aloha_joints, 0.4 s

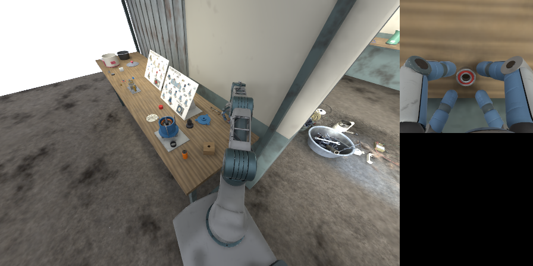R joints 39 -6 64 45 0 71 -3, 637 -395 36, 0 0 -100, 87 -50 0, 51, tips 0 -35 157, 35 0 158, 0 35 158, -35 0 158. Torso joints 582. Base. Camera 13 132 733, 62 -27 -74, -39 -92 0
[0.679, -0.103, 1.113, 0.791, -0.001, 1.237, -0.050, 0.31, 0.000, -0.035, 0.157, 0.035, 0.000, 0.158, 0.000, 0.035, 0.158, -0.035, 0.000, 0.158, 0.582, 0.000, 0.000, 0.000]

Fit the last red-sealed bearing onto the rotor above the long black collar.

[0.679, -0.104, 1.139, 0.809, 0.001, 1.191, -0.052, 0.32, 0.000, -0.035, 0.157, 0.035, 0.000, 0.158, 0.000, 0.035, 0.158, -0.035, 0.000, 0.158, 0.582, 0.000, 0.000, 0.000]
